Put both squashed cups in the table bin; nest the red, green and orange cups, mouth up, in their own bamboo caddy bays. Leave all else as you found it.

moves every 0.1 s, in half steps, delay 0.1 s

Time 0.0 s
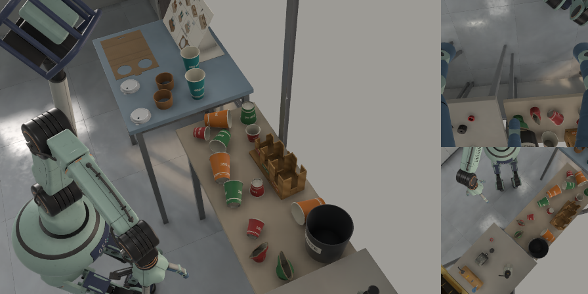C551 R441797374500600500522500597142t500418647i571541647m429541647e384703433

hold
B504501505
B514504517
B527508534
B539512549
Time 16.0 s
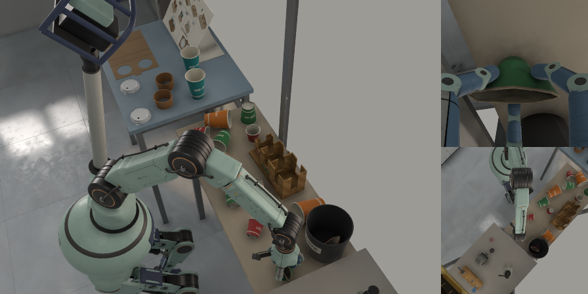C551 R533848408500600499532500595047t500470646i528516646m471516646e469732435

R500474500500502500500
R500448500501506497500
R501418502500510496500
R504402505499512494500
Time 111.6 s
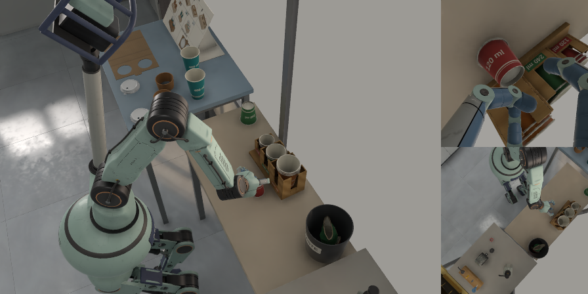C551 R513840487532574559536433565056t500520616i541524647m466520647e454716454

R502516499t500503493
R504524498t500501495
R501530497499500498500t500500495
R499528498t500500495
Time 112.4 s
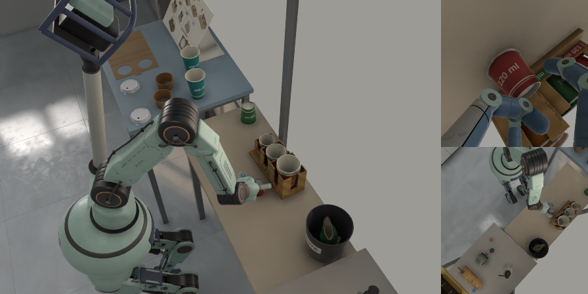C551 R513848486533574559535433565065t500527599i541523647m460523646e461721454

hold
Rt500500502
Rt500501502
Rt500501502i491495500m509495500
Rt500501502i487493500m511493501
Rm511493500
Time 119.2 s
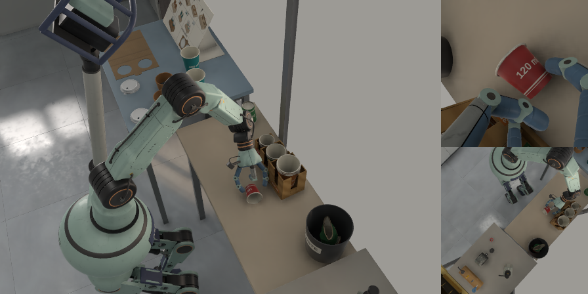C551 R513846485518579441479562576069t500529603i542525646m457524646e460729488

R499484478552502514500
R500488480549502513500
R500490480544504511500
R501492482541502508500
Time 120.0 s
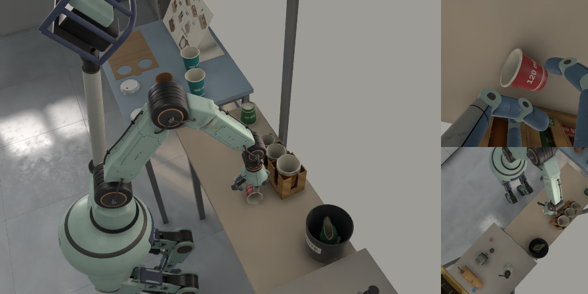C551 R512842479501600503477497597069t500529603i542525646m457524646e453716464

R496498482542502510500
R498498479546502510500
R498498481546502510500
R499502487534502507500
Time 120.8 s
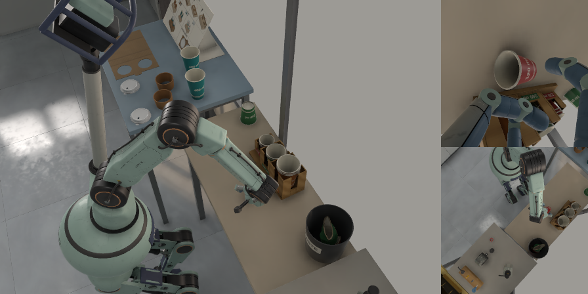C551 R511841474490587548483451585069t500529603i542525646m457524646e461721452

hold
hold
R503512501
R505524502
R506534504500498500500
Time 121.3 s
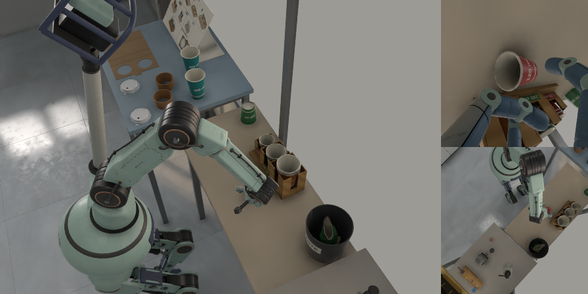C551 R511843474490587549483450585068t500529603i542525646m457524646e461722452

R505540502
R502538499
R499530498
R500518500
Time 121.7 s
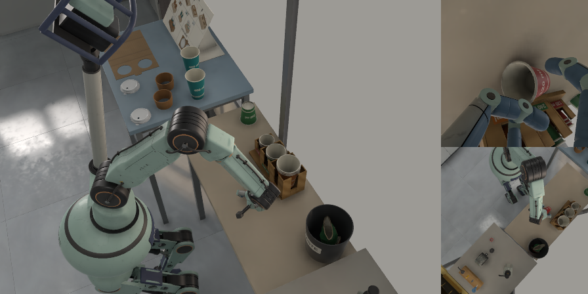C551 R512851475490587549482450585069t500529603i542525646m457524646e466726451

R500510500
hold
hold
hold
Ri489493500m512494500
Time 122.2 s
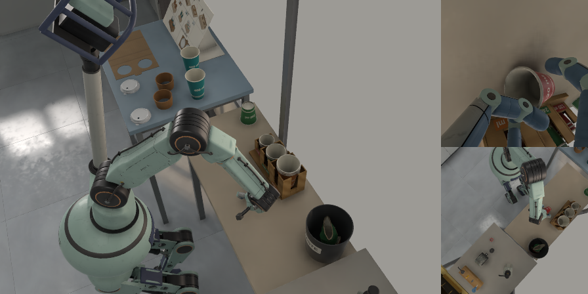C551 R512853474490587548482451585069t500529603i542525646m457524646e468728451

hold
hold
hold
Ri497498500m503498500
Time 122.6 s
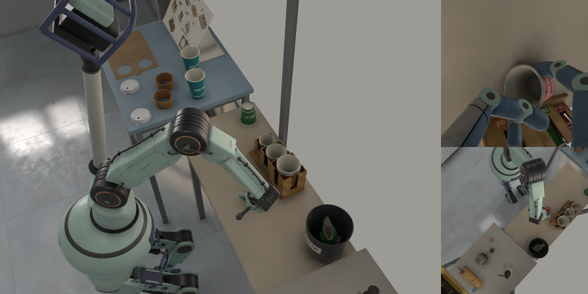C551 R512853474490587548482451585054t500529603i533519647m467519646e468728451

Ri495498500m504497501
Ri493497500m506496501
Ri492497499m507496500
Rm508497498
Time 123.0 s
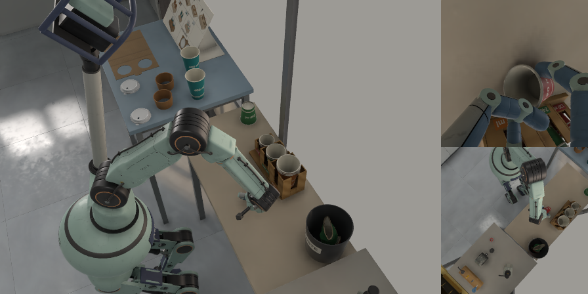C551 R512853474490587548482450585052t500529603i531518647m468517648e468728451

Ri492498498m509498497
hold
hold
R501482502493498499500
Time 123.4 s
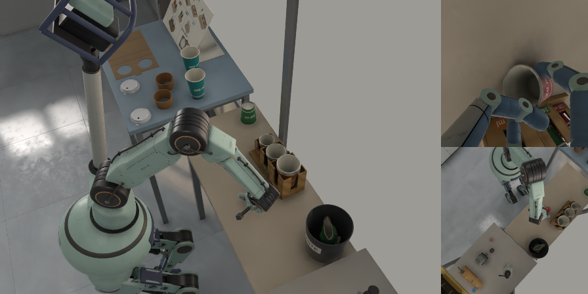C551 R512853474490587549482450585050t500529603i531517647m469516647e467728451

R501456502483498496500
R501422506471496493500
R503398512461494491500
R504388520456492489500
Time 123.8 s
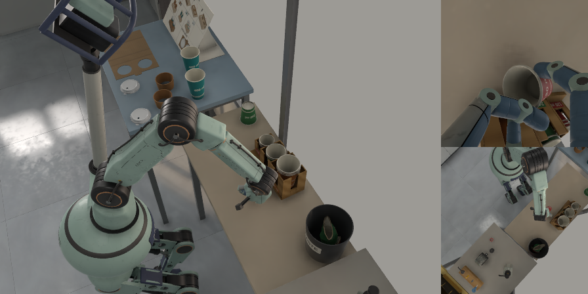C551 R513841475492594534478465591050t500529603i530517647m469516647e460720455

R506394528454492490500
R511402545453494488500
R516414563453494488500
R523432584449492487500
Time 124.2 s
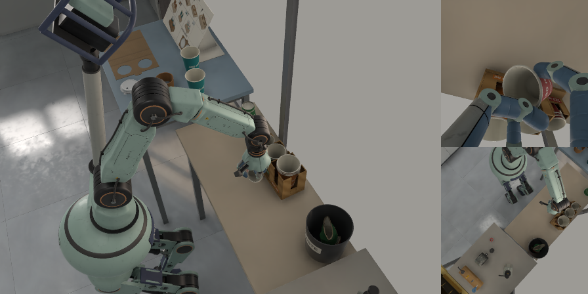C551 R514818482501600501472500596049t500529603i530517647m470516647e444709462

R529454601446492486500
R530478614448494486500
R530496618448494486500
R530510618448492486500
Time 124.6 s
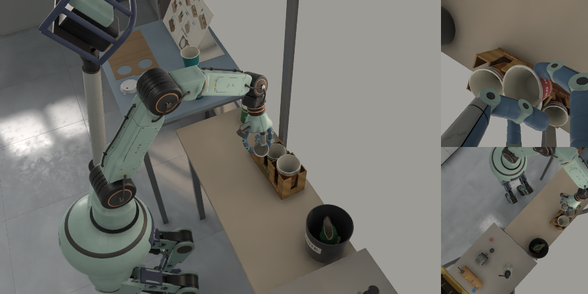C551 R520809503512592463469539587049t500529603i530517647m470516647e447714476

R529522616449492487500
R526534611453492488500
R522538600458494490500
R514532566471496493500
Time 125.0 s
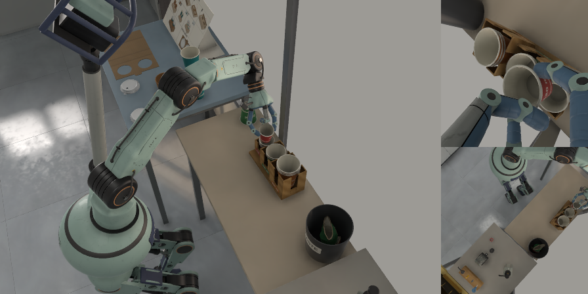C551 R526812527523572435470569566049t500529603i530517647m470516647e456735503

R505524533483498496500
R501514508
hold
R501504497500498500500
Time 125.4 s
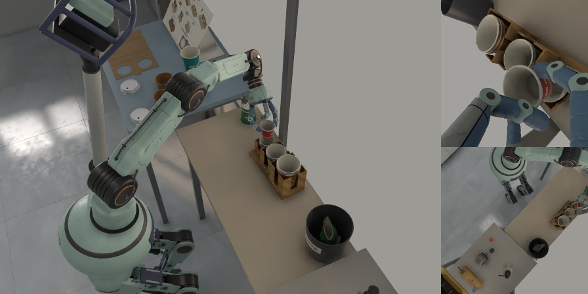C551 R527816534526564427472577557049t500529603i530517647m470516647e458751514

hold
R500500500
R500502500
R498512501
R497526499503502501500
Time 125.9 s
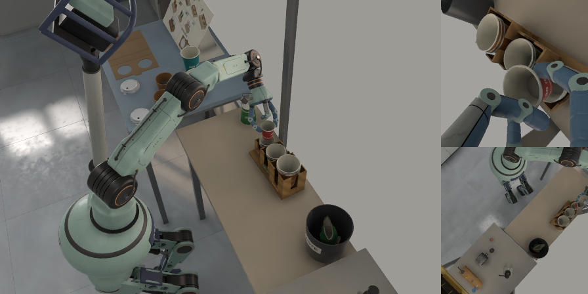C551 R527816533527564428471577557049t500529603i530517647m470516647e458750514

R497540499
R499548498504500500500
R498544501
R498534501
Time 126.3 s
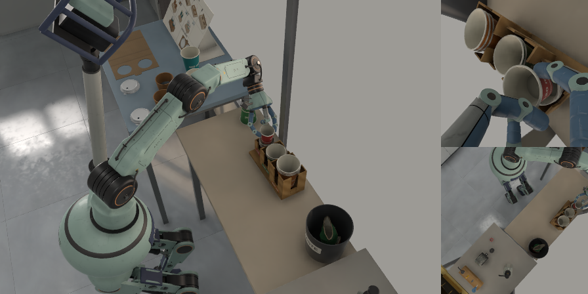C551 R527824533526565429471576559049t500529603i530517647m470516647e459752514

R500522500501500502500
R500512500
hold
R500500500
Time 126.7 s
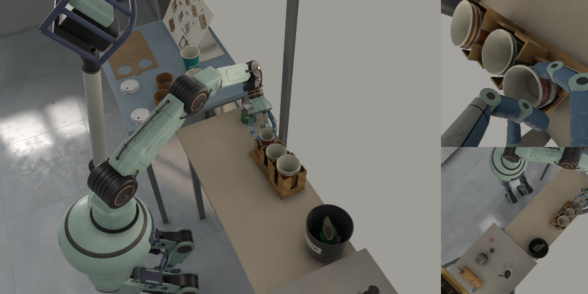C551 R526829533525566429471575559049t500529603i530517647m470516647e460755515

hold
hold
Ri510506500m490506500
Ri514508501m486508501
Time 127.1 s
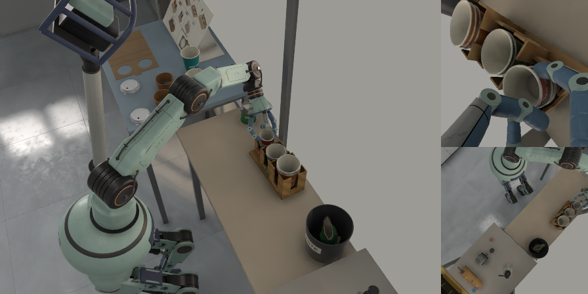C551 R526829533526566429471575559049t500529603i530517647m470516647e460755515

Ri515508501m485508501
Ri510506500m490506500
Ri502502499m498502499
Ri498500499m502500499
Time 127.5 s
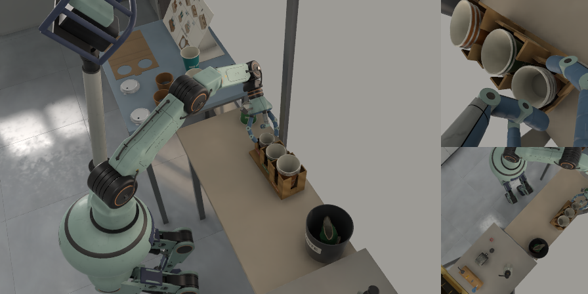C551 R526829533526566429471575559072t500529603i545526647m455525647e460755515

hold
Ri498499500
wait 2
R499486498507500501500
R500472500518502505500
R496464511528504510500
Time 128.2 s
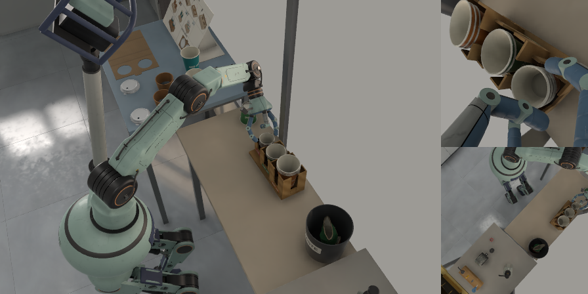C551 R526828533525567431470574561069t500529603i542525647m457524647e460753514

R491464524535504511500
R486476539542504512500
R483490551548504514500
R481500556550504515500
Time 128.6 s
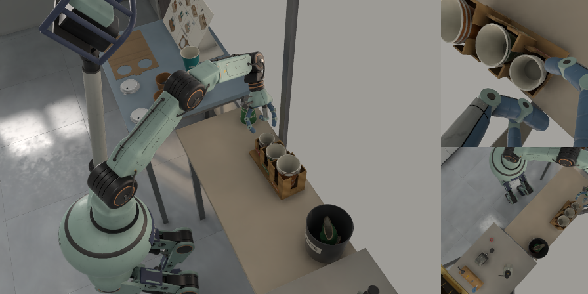C551 R524822539518584449467554578069t500529603i542525647m457524647e459743508

R481508556551506517500
R482514554551506517500
R480516554553504516500
R480518554552504514500
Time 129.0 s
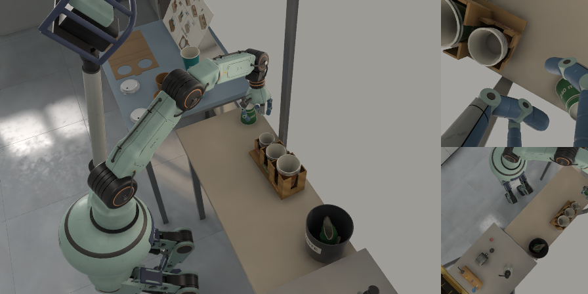C551 R520824552505598483466518592069t500529603i542525647m457524647e458737502

R479522557550506515500
R480526559550506515500
R479530562553504516500
R478530560550504515500
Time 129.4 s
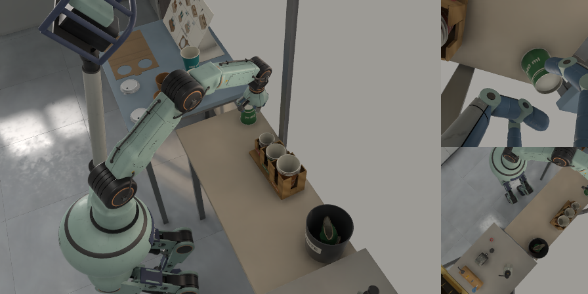C551 R515828565494598520470480593069t500529603i542525647m457524647e459734498

R481532556545504513500
R488526538530504509500
R493516518518502505500
R496508506
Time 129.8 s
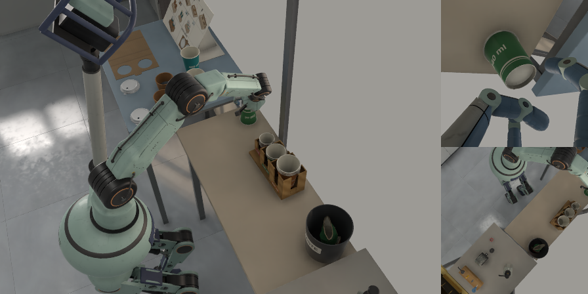C551 R511833577486587548476450583068t500529603i542525647m457524647e462737497

R498504501
hold
hold
R501510502
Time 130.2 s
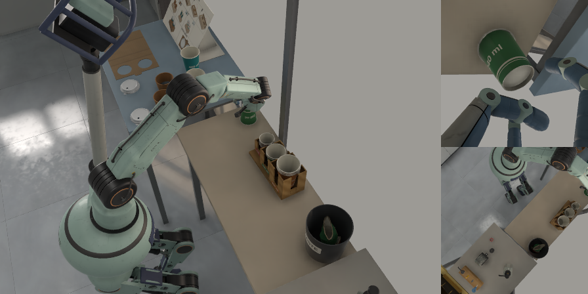C551 R510834578486585551476447582069t500529603i542525647m457524647e462737497

R501522502
R501530502
R501532502
R500524500
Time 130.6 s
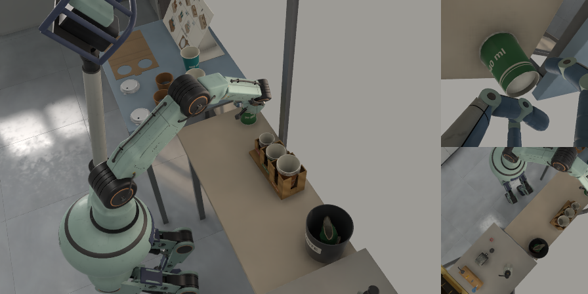C551 R510838578485585551476447581069t500529603i542525647m457524647e464739497

R500514500
hold
hold
hold
